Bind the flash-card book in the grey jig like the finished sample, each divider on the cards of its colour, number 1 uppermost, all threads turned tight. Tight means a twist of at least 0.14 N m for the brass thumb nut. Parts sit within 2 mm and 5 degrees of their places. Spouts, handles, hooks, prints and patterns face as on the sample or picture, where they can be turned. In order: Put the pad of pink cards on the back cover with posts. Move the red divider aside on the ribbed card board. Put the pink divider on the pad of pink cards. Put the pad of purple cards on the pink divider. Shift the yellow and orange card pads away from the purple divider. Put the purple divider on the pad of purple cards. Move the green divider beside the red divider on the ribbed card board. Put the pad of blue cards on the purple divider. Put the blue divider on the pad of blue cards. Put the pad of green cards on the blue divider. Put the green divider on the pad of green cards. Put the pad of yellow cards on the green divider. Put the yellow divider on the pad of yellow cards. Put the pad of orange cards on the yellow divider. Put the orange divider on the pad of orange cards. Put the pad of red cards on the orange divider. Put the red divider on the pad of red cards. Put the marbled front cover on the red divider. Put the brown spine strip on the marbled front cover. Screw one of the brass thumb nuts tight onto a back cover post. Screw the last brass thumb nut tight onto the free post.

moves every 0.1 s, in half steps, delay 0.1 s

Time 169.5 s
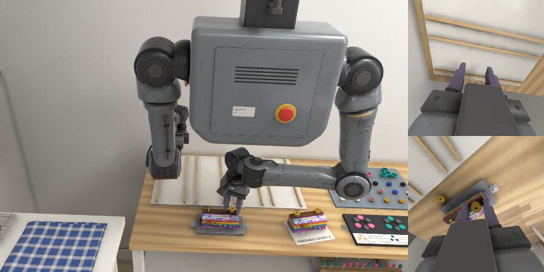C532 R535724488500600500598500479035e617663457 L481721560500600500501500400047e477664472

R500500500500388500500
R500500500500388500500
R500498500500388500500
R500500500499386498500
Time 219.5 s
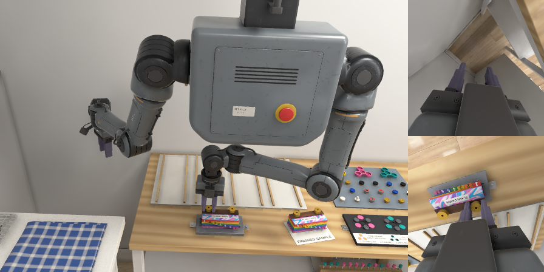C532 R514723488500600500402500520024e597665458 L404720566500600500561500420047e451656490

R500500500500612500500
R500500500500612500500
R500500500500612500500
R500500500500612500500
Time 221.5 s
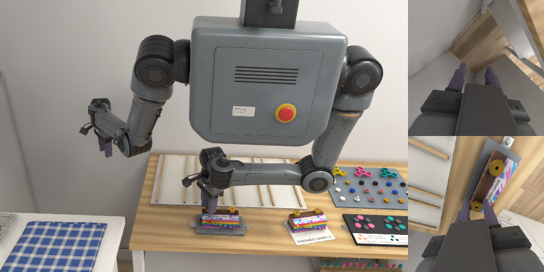C532 R514723488500600500554500416034e592665466 L404720566500600500561500420047e451656490

R500500500500500500500
hold
hold
R500500500500498500500
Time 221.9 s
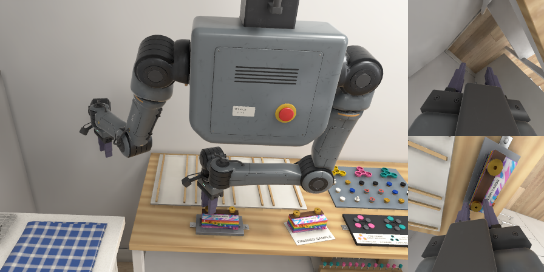C532 R514723488500600500553500415034e592665466 L404720566500600500561500420047e451656490

R500500500500490500500
R501500502500464500500
R501500502502436499500
R500500500500410500500
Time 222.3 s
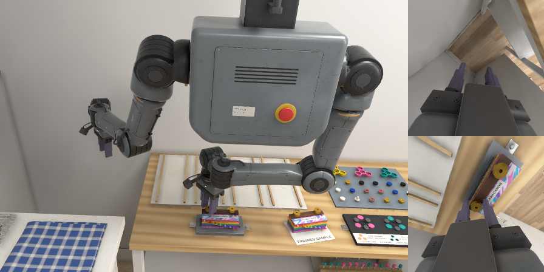C532 R514723488500600500568500427034e593665466 L404720566500600500561500420047e451656490

R499500498500394500500
R500500500500390500500
R498500501500388500500
R500500500500388500500
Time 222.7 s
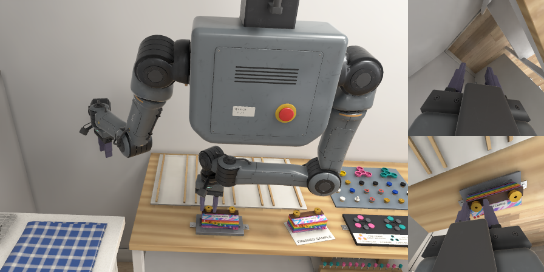C532 R514723488500600500600500498034e597665464 L404720566500600500561500420047e451656490

R502500499500388500500
R500500500500388500500
R500500500500386500500
R500500500499386498500
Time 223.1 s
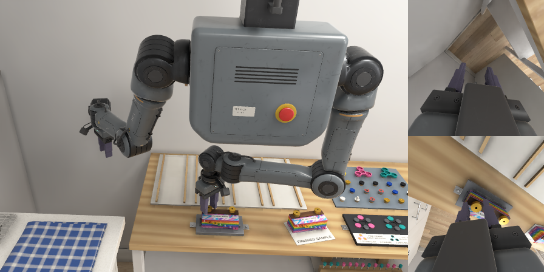C532 R514723488500600501558500581034e600665461 L404720566500600500561500420047e451656490

R500500500499388498500
R500500500500388500500
R500500500500388500500
R500500500500388500500
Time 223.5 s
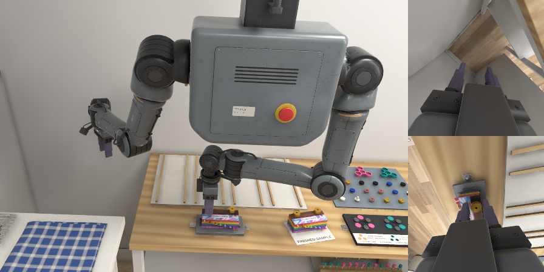C532 R514723488500600500487500599034e600665459 L404720566500600500561500420047e451656490

R500500500500388500500
R500500500500388500500
R500500500499388498500
R499500498499388498500
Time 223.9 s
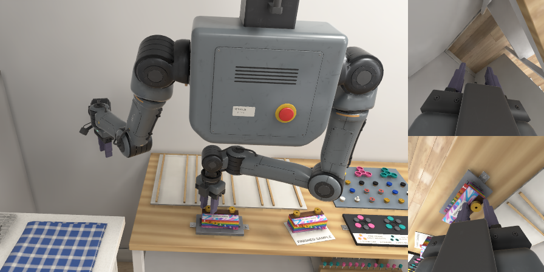C532 R514723488500600501417500555034e598665458 L404720566500600500561500420047e451656490

R499500498500388500500
R500500500500388500500
R501500502500388500500
R500500500500388500500
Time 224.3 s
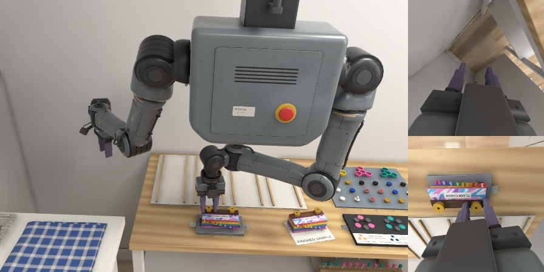C532 R514724488500600501404500473034e594665458 L404720566500600500561500420047e451656490

R500500500499390498481
R500500500499404498500
R499500498500422500500e493500498
R500500500500454500500
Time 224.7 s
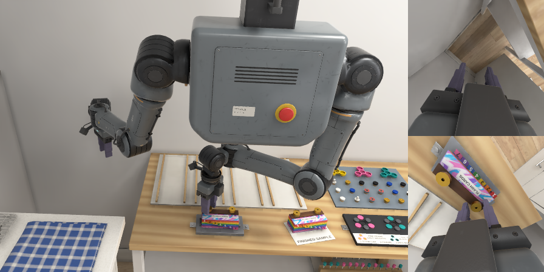C532 R514723488500600500456500410025e588665458 L404720566500600500561500420047e451656490

R500500500500488500500
R500500500500522500500
R500500500500550500500
R500500500500580500500
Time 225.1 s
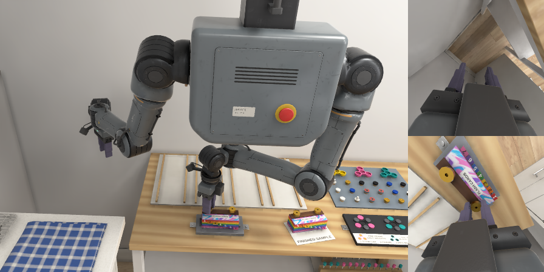C532 R514723488500600500446500416024e590665458 L404720566500600500561500420047e451656490

R500500500500602500500
R500500500500610500500
R500500500500612500500
R500500500500612500500
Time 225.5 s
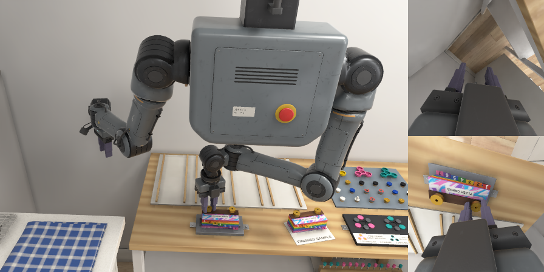C532 R514724488500600500404500471024e593665458 L404720566500600500561500420047e451656490

R500500500500612500500
R500500500501612502500
R500500500500612500500
R500500500500612500500
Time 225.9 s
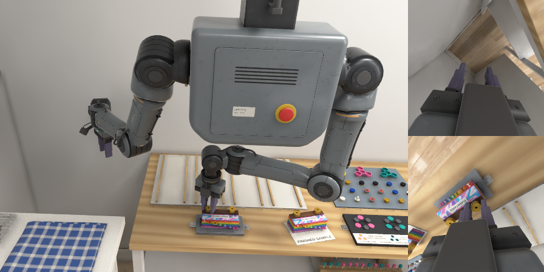C532 R514724488500600500422500562024e598665458 L404720566500600500561500420047e451656490

R499500498501612502500
R499500498500612500500
R498500501500612500500
R498500501501612502500
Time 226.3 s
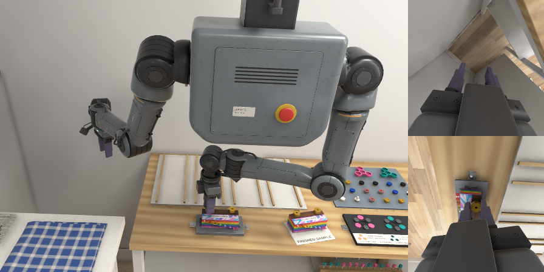C532 R514724488500600500485500599024e600665459 L405720566500600500561500420047e451656490

R498498501501614502500
R498498501500612500500
R498498501500612500500
R498498501501612502500
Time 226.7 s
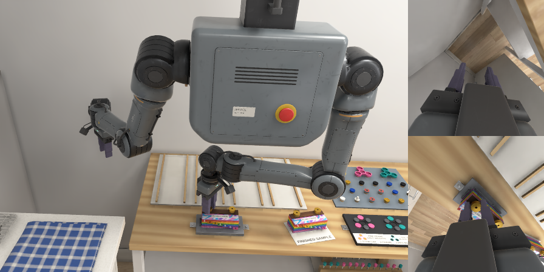C532 R514724488500600500565500576024e600665461 L404720566500600500561500420047e451656490

R498498501501612502500
R500500500500610500500
R500500500500600500500
R500500500500570500500
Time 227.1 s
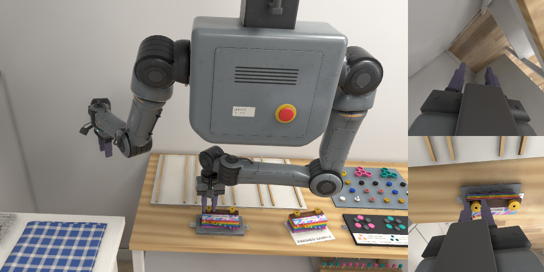C532 R514724488500600500600500503025e598665463 L404720566500600500561500420047e451656490

R500500500500538500500
R499500498500516500500
hold
hold
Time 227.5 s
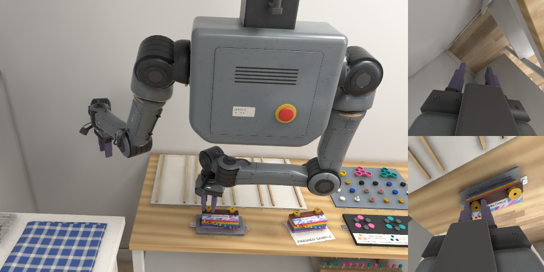C532 R514723488500600501597500477024e596665464 L404720566500600500561500420047e451656490

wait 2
R500500500500516500500
R500500500500530500500
R500500500500534500500
R500500500500532500500
